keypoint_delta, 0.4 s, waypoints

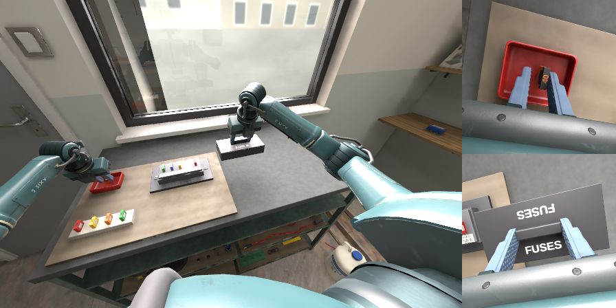R 37 340 513, -11 93 35, 96 0 29, 59. L -498 458 415, -11 93 36, 96 0 29, 24. Base. Camera 506, 0 62 78, 100 0 0

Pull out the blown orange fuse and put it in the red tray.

R500500500509500503491499497 L501477498 B500500500
